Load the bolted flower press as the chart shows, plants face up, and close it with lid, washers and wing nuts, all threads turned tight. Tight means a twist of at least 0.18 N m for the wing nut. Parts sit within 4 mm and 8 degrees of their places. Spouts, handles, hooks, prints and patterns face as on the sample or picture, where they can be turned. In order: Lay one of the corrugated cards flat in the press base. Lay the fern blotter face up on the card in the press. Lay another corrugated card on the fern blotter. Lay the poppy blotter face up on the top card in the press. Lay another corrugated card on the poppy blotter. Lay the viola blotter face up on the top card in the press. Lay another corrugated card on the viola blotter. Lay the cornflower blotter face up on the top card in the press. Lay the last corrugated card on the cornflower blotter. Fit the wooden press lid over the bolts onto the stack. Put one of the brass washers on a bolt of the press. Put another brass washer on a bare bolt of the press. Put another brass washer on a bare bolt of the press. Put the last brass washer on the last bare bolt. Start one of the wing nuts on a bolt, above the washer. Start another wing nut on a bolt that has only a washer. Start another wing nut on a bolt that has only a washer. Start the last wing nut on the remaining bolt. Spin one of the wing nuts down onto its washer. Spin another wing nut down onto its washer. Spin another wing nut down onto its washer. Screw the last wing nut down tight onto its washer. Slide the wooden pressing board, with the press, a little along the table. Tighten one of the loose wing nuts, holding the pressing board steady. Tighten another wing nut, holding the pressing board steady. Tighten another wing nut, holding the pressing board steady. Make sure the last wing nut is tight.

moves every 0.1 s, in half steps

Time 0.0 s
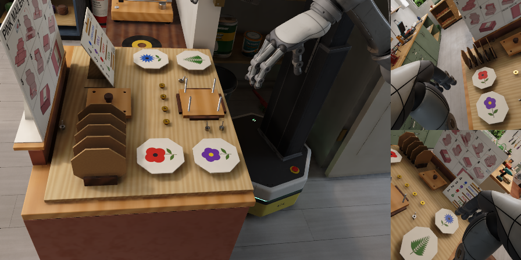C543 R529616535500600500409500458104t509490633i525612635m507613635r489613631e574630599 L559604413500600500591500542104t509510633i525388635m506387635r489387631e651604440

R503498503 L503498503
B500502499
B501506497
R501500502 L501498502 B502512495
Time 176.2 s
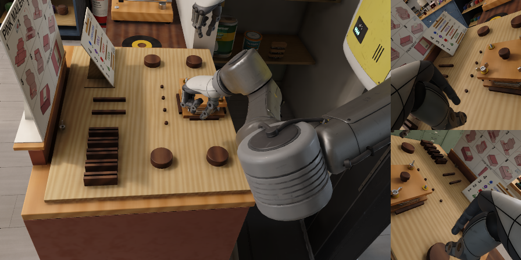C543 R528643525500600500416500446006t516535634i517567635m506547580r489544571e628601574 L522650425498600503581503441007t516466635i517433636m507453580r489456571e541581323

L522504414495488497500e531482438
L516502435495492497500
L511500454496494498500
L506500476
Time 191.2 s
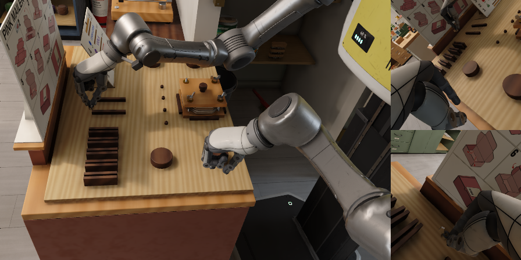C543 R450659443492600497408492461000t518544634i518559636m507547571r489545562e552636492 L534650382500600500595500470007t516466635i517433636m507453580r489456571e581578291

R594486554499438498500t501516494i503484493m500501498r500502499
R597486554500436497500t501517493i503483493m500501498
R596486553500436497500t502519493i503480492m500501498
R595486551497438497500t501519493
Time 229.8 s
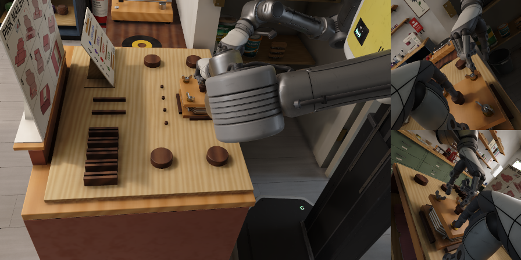C543 R545661492479594473443466425033t513517634i515584635m507547581r489543571e653635538 L530656462495598518524519405033t513483635i516416635m507453580r489456571e530576348

R507500471i502497500
R498500473i501501501
R489500481i501503501e483516486
R483502488i501505501
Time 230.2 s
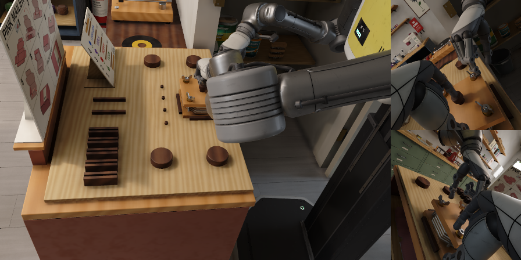C543 R545661487479594473443466425029t513517634i517577635m507547581r489543571e652638535 L530656462495598519524519405033t513483635i516415636m507453580r489456571e530576348

R481502495i500507501
R480502504i499508501
R482502513i499508500
R484500518i498507500 Li501503499
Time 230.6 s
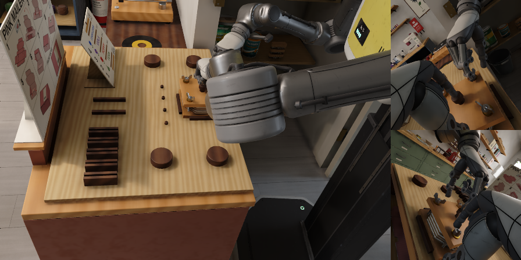C543 R542662487479594473443466425032t513517634i518582636m507547581r489543571e648639535 L530656462495598519524519405033t513483635i516415636m507453580r489456571e530576348

R488500520
R493500519
R500498518i498499500 Li501504500
R504498517i499497500
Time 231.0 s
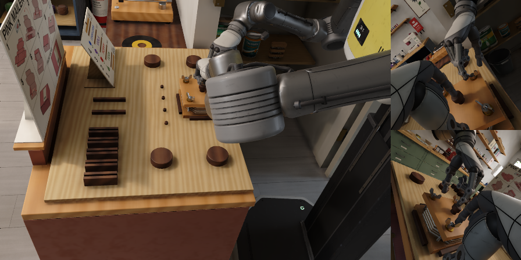C543 R539662491479594473444466425035t513517634i516590636m507547581r489543571e646637538 L530656461495598519524519405033t513483635i516415635m507453580r489456571e530576348

R505498512i499496500
Ri500494499
Ri500493499 Li500505500
hold
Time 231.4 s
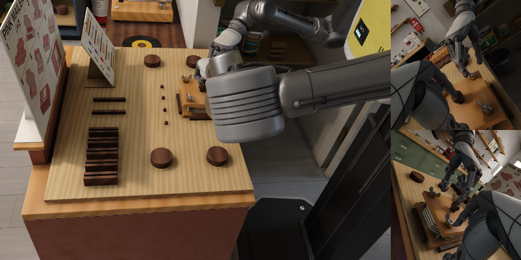C543 R540662493479594473443466425034t513517634i515587635m507547581r489543571e647637539 L530656461495598518524519405033t513483635i516415635m507453580r489456571e530576348

Ri500494500
Li501505501
Ri501494500
hold
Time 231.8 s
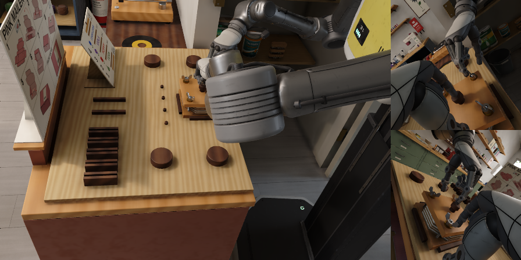C543 R540662493479594473443466425033t513517634i515585635m507547581r489543571e647637539 L530656462495598519524519405033t513483635i516415636m507453580r489456571e530576348

hold
hold
hold
R499482493i501496500 Li500505499
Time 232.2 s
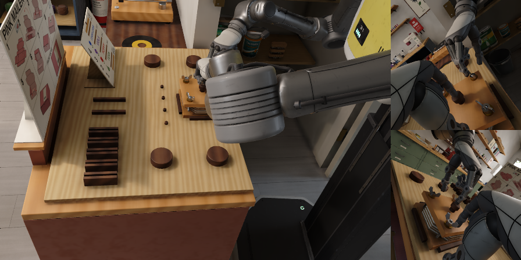C543 R540662493479594473443466425033t513517634i516585635m507547581r489543571e647637539 L530656462495598519524519405033t513483635i516415636m507453580r489456571e530576348

R491464489500498500500
R470458507500482500500e436484542
R446462526500464500500i500501500e396466568
R428472526500452500500i500503500e363460567
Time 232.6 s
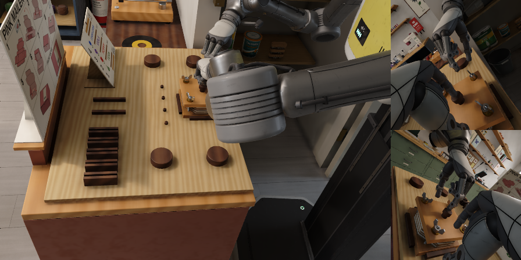C543 R533654494483594470454466418031t513517634i517581635m507547581r489543571e634633547 L530656462495598518524519405033t513483635i516415635m507453580r489456571e530576348

R421482505500446500500e347466544 Li501505500
R425490469500446500500i500502500e346478511
R436496442500452500500e361488483
R458516446500466500500
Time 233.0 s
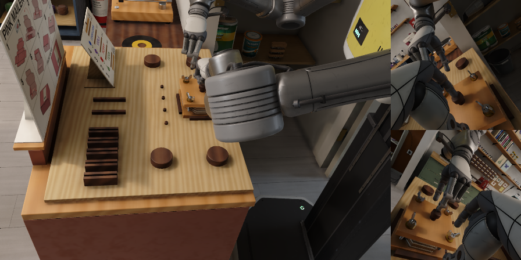C543 R518652489496594466488465407033t513517634i517584635m507547581r489543571e603628550 L530656462495598519524519405033t513483635i516416635m507453580r489456571e530576348

R479534465500482500500 Li500504500
R493536485 Li500504500
R497528497501500502500
R496516501501500502500
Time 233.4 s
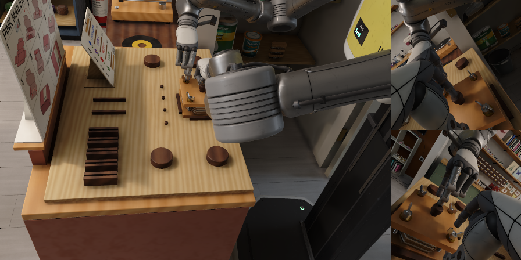C543 R515659485499594465496465406033t513517634i517584635m507547581r489543571e597630545 L530656462495598519523519405033t513483635i516416635m507453580r489456571e530576348

R490506503
R485500510
R484500518 Li501503501
R489500525
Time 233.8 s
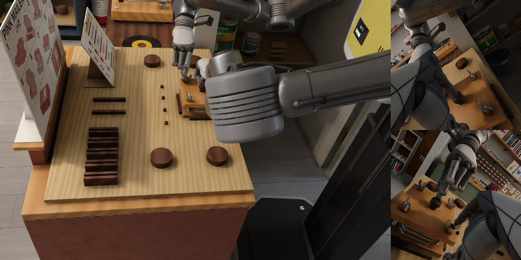C543 R512661487499594466497466406033t513517634i517586635m507547581r489543571e594629545 L530656462495598519524519405033t513483635i516416635m507453580r489456571e530576348

R495498525i499499500
R504496523i499497500 Li501504500
R511496517i500495500
R519496510i500494500
